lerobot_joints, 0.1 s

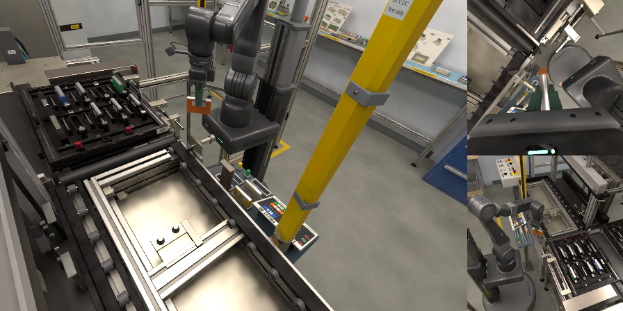R joints -37 1 109 1 70 73, 319 115 294, 0 1 -100, -60 -80 -1, 14. Torso joints 438. Base. Camera 652 712 686, -49 -56 -67, -82 56 13
{"j1.pos": -36.7, "j2.pos": 0.6, "j3.pos": 109.5, "j4.pos": 0.6, "j5.pos": 69.5, "j6.pos": 73.4, "grip.pos": 13, "t1.pos": 437.9, "forward.pos": 0.0, "left.pos": 0.0, "turn_left.pos": 0.0}

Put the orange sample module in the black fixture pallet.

{"j1.pos": -25.7, "j2.pos": 2.6, "j3.pos": 107.2, "j4.pos": 0.0, "j5.pos": 70.1, "j6.pos": 39.9, "grip.pos": 0, "t1.pos": 438.0, "forward.pos": 0.0, "left.pos": -0.1, "turn_left.pos": 0.0}
